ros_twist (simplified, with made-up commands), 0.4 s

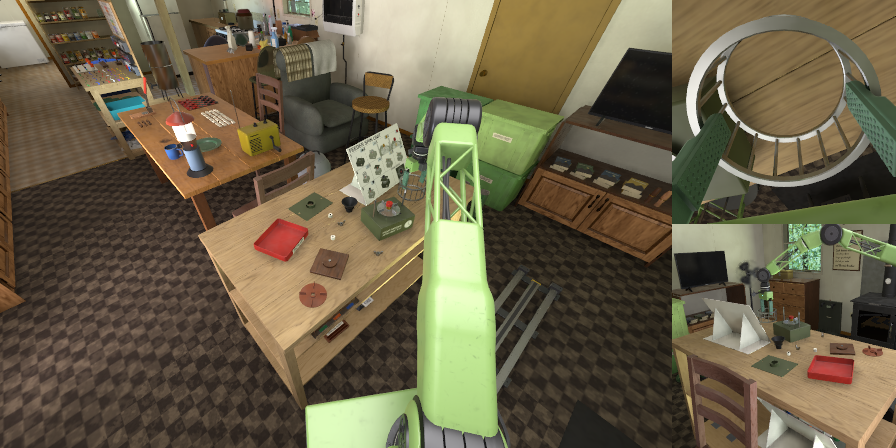R 1055 -339 137, 0 1 -100, 34 -94 -1, 98. Base. Head -8 43. Camera 23 183 892, 72 -10 -68, -14 -99 0

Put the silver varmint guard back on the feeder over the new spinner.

twist: {linear: {x: -0.037, y: 0.045, z: 0.210}, angular: {x: 0.00, y: 0.00, z: 0.00}}
gripper: {position: 0.101}
cmd_vel: {linear: {x: 0.000, y: 0.000}, angular: {z: 0.000}}
head: {pan: 0.00, tilt: 0.00}
